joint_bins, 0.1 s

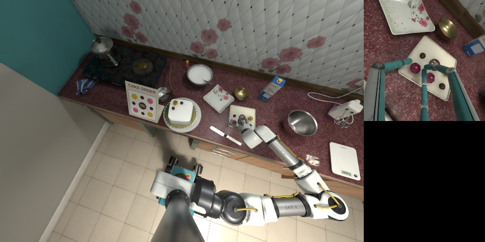R joints 93 76 -95 126 -129 57 -41, 577 -271 47, 67 6 -74, 19 -98 9, 25, tips 0 -45 200, 5 2 200, -6 3 200. Torso joints 280. Base. Camera 112 8 959, 34 12 -93, 32 -95 -1

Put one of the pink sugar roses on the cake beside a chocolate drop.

126 128 128 128 125 127 129 12 128 131 128 128 128 128 129 127 128 128 128 128 128
